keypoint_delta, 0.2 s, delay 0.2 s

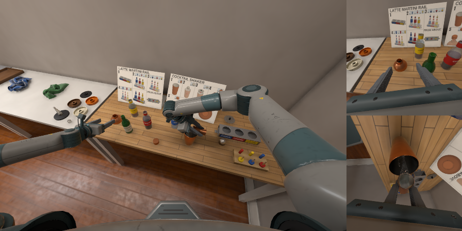R 166 617 408, 70 72 -2, 28 -25 93, 31. L -434 621 491, 8 56 82, 100 -3 -8, 84. Base. Head 0 49. Camera 1568, 0 75 66, 100 0 0

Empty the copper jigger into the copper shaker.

R463528511569398498552406473 L461478570479549470478550441 B500500500
